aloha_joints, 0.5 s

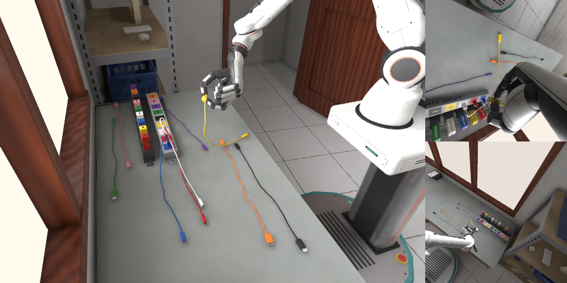R joints 47 25 112 -104 -65 -41, 588 -280 155, 92 1 -40, -29 70 -65, 1, tips 25 50 156, 26 80 158, 9 64 89, -15 61 79, -31 60 72. Torso joints 566. Base. Camera 837 585 651, -25 -76 -61, -95 31 0
[0.820, 0.444, 1.955, -1.813, -1.137, -0.710, 0.01, 0.025, 0.050, 0.156, 0.026, 0.080, 0.158, 0.009, 0.064, 0.089, -0.015, 0.061, 0.079, -0.031, 0.060, 0.072, 0.566, 0.000, 0.000, 0.000]

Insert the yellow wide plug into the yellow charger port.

[0.857, 0.510, 1.954, -1.630, -1.217, -1.184, 0.00, 0.026, 0.065, 0.147, 0.028, 0.066, 0.149, 0.009, 0.063, 0.090, -0.015, 0.062, 0.079, -0.030, 0.059, 0.072, 0.566, 0.000, 0.000, 0.000]
